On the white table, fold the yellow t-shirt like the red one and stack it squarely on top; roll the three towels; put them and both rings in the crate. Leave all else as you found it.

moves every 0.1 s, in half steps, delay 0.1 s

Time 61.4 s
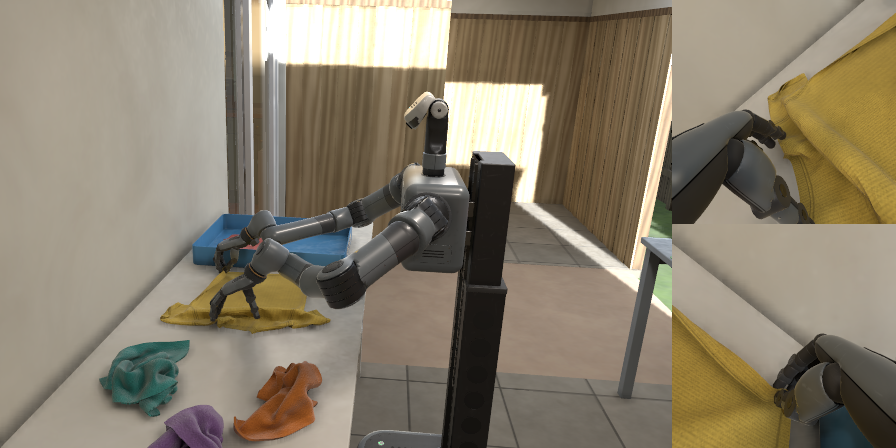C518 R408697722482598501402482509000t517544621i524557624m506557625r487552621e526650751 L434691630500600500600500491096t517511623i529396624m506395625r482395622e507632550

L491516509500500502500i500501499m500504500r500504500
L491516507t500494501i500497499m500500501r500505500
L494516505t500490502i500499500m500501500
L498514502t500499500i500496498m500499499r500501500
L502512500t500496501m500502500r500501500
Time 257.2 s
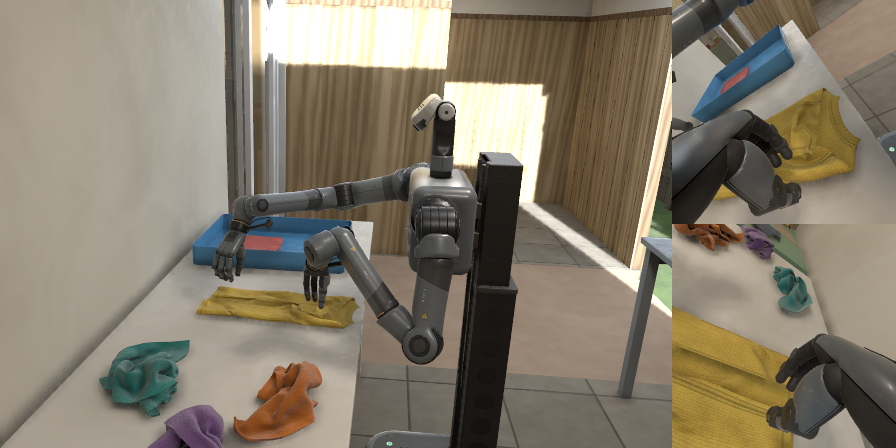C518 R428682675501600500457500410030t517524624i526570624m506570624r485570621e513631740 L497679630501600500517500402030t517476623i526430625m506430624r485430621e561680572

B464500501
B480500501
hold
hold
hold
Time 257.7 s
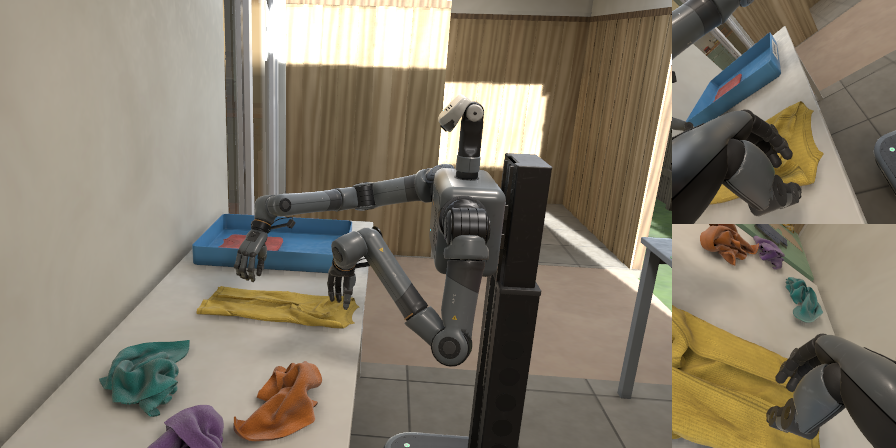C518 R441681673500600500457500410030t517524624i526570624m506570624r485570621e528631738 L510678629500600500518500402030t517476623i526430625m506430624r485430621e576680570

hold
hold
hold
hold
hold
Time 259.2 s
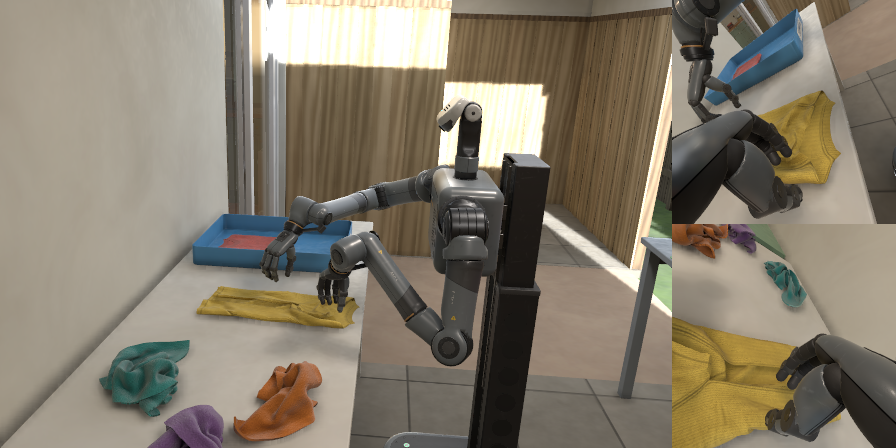C518 R464681675498600499429498430038t517520624i526574624m506574624r485574621e544635756 L505681630500600500538500408038t516480623i526426625m506426625r485426621e577680572

R571500506500532500500t500498500i500502500m500502500 L486510505500480500500i500498500m500498500
R571500504498530500500t500497500i500502500m500502500r500502500 L484508505500480502500t500502500i500498500m500498500r500497500
R571502504498530500500t500498500i500502500m500502500 L484508505500482502500i500498500m500498500
R569504506500530500500 L486508505500482500500
R560510503500520500500 L497510506500478502500
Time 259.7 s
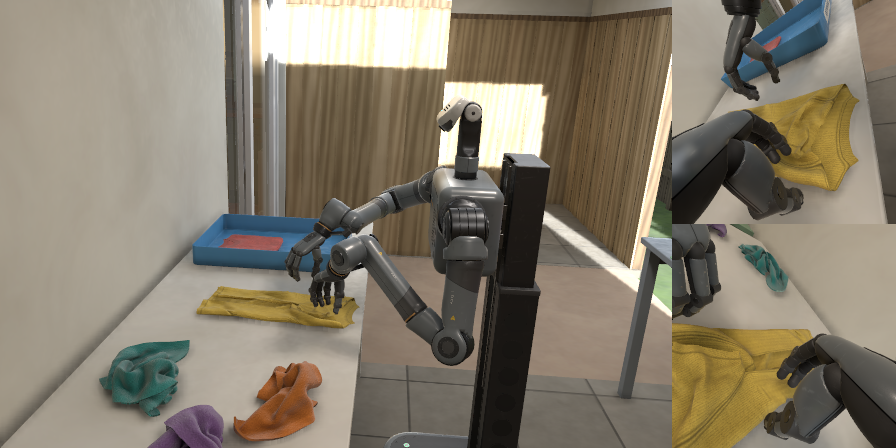C518 R483681677496600498412496453044t517517624i526577624m506577624r485577621e558639763 L501684632500600500554500416043t516483623i526423625m506423625r485423621e578681574

R554516497500512500500 L508514505502476502500
R552520496500508500500 L514514505502476502500
R550522496500506500500e527508506 L514514505502476502500e541504515
R548522496500506500500 L513514507500476504500e542502516
R548520496500506500500 L513512507500476504500
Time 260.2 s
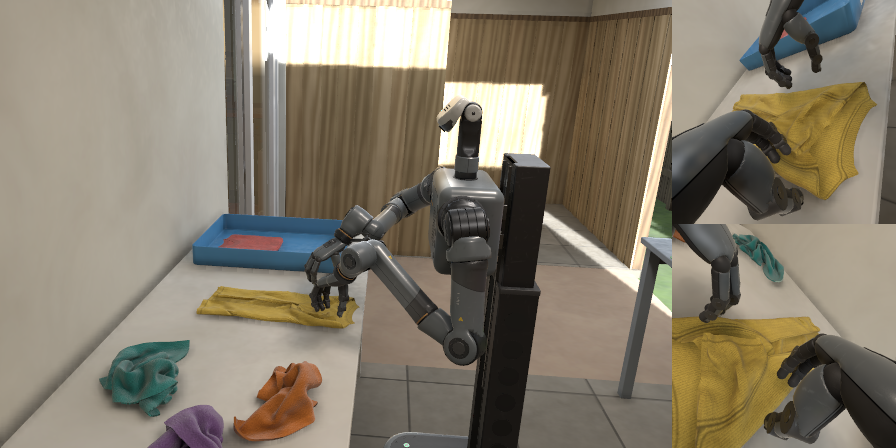C518 R498685677495600498407495463044t517517624i526577624m506577624r485577621e567643766 L503687633499600502572502430044t516483623i526423625m506423625r485423621e586682577

R550520496500506500500e536524497 L512512505502478502500
R549522492500506500500e571580466 L512514505502478502500
R549522490500506500500e623640415 L512514505502478502500
R548522498500506500500e654644376 L514512505502478502500
R534514503502506500500e614586402 L510508503500484502500
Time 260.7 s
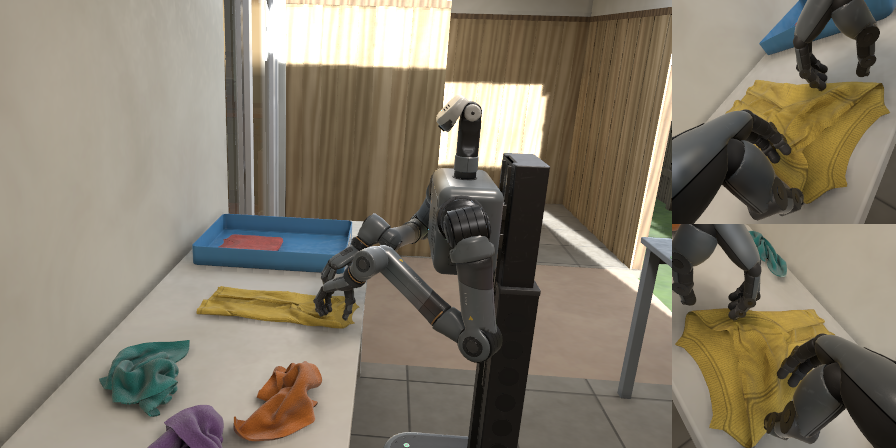C518 R511690675495600498405495469044t517517624i526577624m506577624r485577621e585661758 L506691635496600503585505447044t516483623i526423625m506423625r485423621e597681580

R514506503e546530454
hold
hold
L500500500
hold
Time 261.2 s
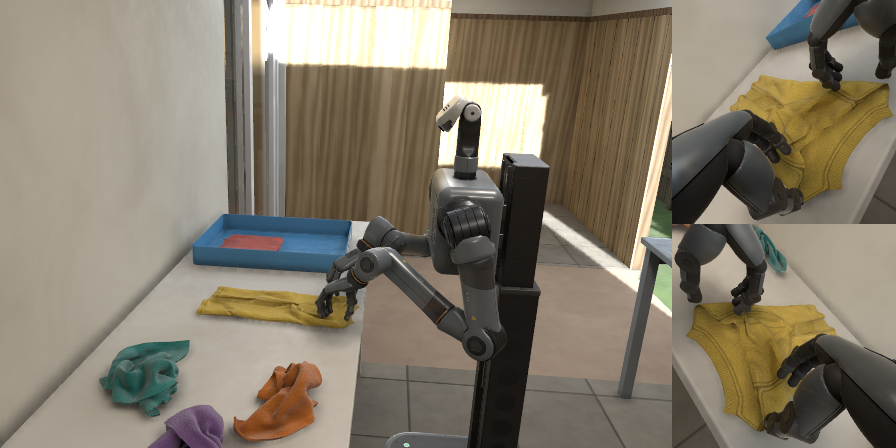C518 R513692675495600499404495471044t517517624i526577624m506577624r485577621e599671745 L507692635495600502587505451044t516483623i526423625m506423625r485423621e600681582

hold
R500500500e505506492 L502500498
R500500500e507506489
L502500500
hold
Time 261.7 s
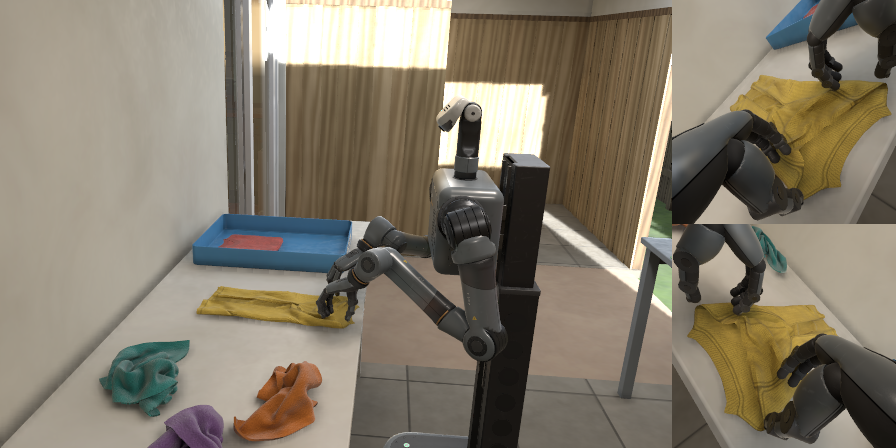C518 R514691675495600499404495471044t517517624i526577624m506577624r485577621e600672744 L507691635495600502587505451044t516483623i526423625m506423625r485423621e600681581

hold
R504506498500502500500 L502506502
R508512495 L506510503502498502500
R510514495500502502500 L510512503502496502500
R510514495500504502500 L512512503
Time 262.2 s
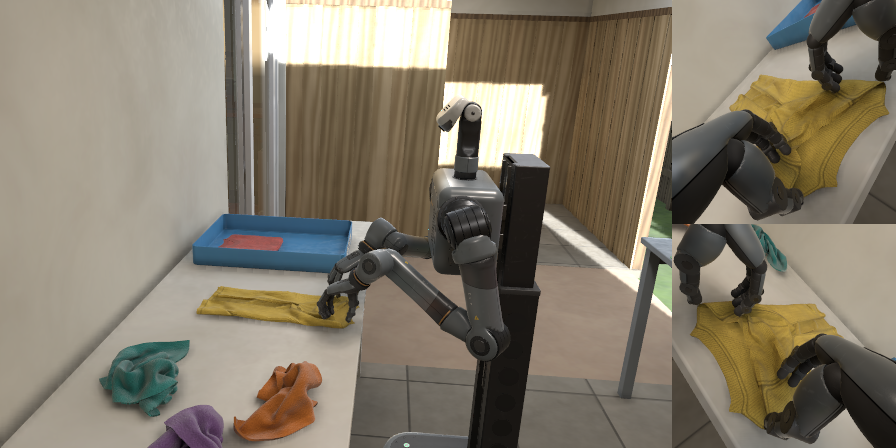C518 R515693675495600499404494472044t517517624i526577624m506577624r485577621e601672743 L508693636495600503588506452044t516483623i526423625m506423625r485423621e602681581

R510514495 L510512503500498502500
R508514495498502502500 L508512503500496502500
R506512497 L504512502
R502510500500502500500 L502510500
R500510500 L500510500
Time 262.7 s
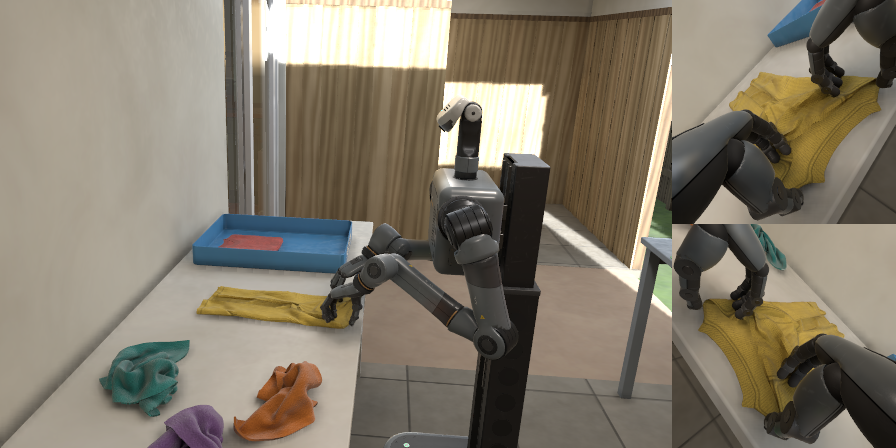C518 R516696674493600498404493474044t517517624i526577624m506577624r485577621e605672743 L510696636494600503589507454044t516483623i526423625m506423625r485423621e606679581

R498510500 L500510500
R500510500 L500508500
R500508500t500502500i500498500m500498500r500498500 L500508500t500499500i500502500m500502500r500502500
Rt501505500m500499500r500495500 L498506500t501495500i500503500m500501500r501506500
R496506498t501511499i500495500m500497500 L496504500t500498500m500502500r500503500
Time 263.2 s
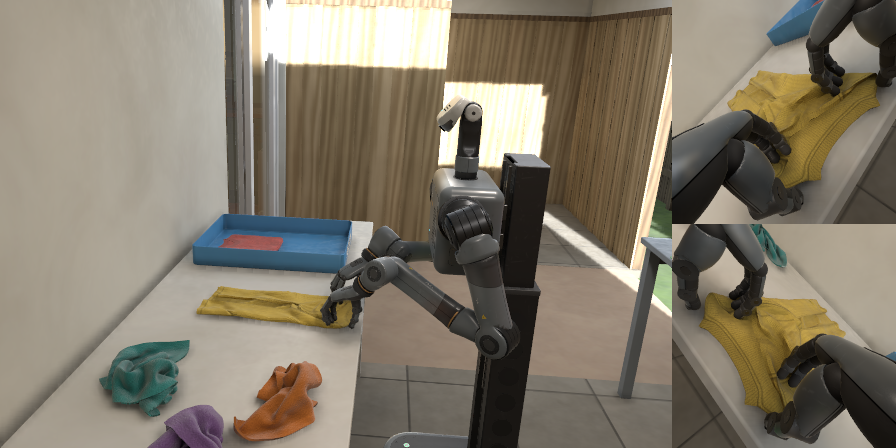C518 R517698674493600498403493475043t516517623i526576624m506576624r485576621e606672742 L510698636493600503589507455043t516483623i526424625m506423625r485424621e607679580

R494506499t502522496i499489499m500495499r500496500 L494504503t501495500i500503500r500505500
R494506499t503532490i499483496m500491497r500497500 Lt501487498i499507499m500504499r500504500
R494506499t503528490i499482495m500489497r500496500 L496504502t502476494i499513497m500507498
R496504500t502514495i499488497m500491499r500495500 L496504502t502474493i499514497m500508498r500503500
R498502500t500502500i500494499r501494500 L496502502t503474490i499516495m500510498r500504500
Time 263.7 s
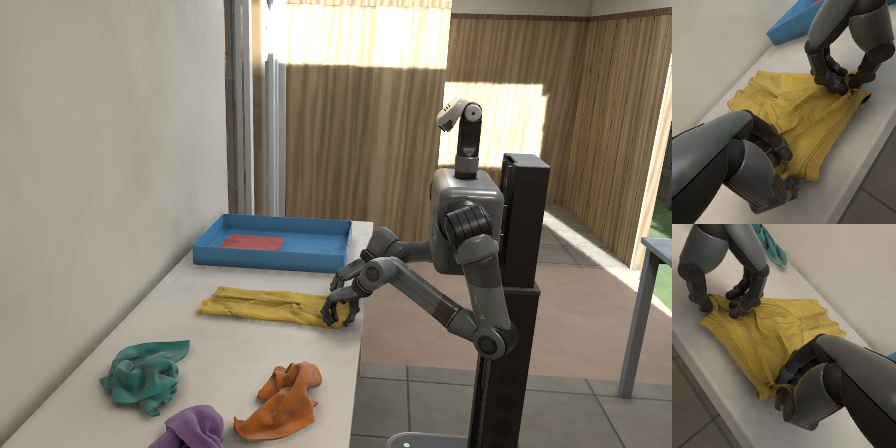C518 R515699673493600498403493475001t519547616i525562622m506566622r485569621e605673742 L509698637494600503589507454016t518465620i525435623m506429623r485430621e606679581

R496502498t500500502i500495500m500497501r501494500 L496500502t502483494i499512497m500509499r500505500
Rt500498502i500496500r500495500 L496500502t501490497m500508499r501506500
R496502500t500498502m500498501r500496500 L494500503t501492497r501506500
R496504500t500498502i500498500r500496500 Lt501493498m500505500r501506500
R494504499t500500501i500498500 L496500500t501495499i499509498
